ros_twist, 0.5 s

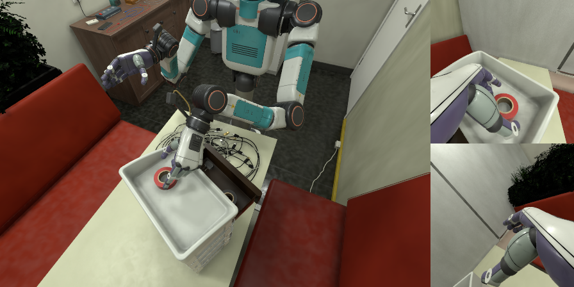R 514 -221 466, 87 46 -17, 48 -87 10, 93, tips 15 -10 122, 21 103 119, 4 105 123, -13 105 119, -28 101 98. L 677 13 361, 42 -55 -72, -80 -61 0, 49, tips 15 -1 122, 15 -94 121, 7 -36 87, -9 -31 79, -18 -32 70. Camera 851 256 826, -53 -28 -80, -44 90 -2

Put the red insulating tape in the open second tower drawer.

right_twist: {linear: {x: 0.000, y: 0.000, z: 0.000}, angular: {x: 0.00, y: 0.00, z: 0.00}}
right_gripper: {position: 0.093}
right_thumb: {thumb_x: 0.000, thumb_y: 0.000, thumb_z: 0.000}
right_index: {index_x: 0.000, index_y: 0.000, index_z: 0.000}
right_middle: {middle_x: 0.000, middle_y: 0.000, middle_z: 0.000}
right_ring: {ring_x: 0.000, ring_y: 0.000, ring_z: 0.000}
right_little: {little_x: 0.000, little_y: 0.000, little_z: 0.000}
left_twist: {linear: {x: 0.005, y: -0.005, z: -0.057}, angular: {x: 0.00, y: 0.00, z: 0.00}}
left_gripper: {position: 0.051}
left_thumb: {thumb_x: 0.000, thumb_y: 0.000, thumb_z: 0.000}
left_index: {index_x: 0.000, index_y: 0.000, index_z: 0.000}
left_middle: {middle_x: 0.000, middle_y: 0.000, middle_z: 0.000}
left_ring: {ring_x: 0.000, ring_y: 0.000, ring_z: 0.000}
left_little: {little_x: 0.000, little_y: 0.000, little_z: 0.000}
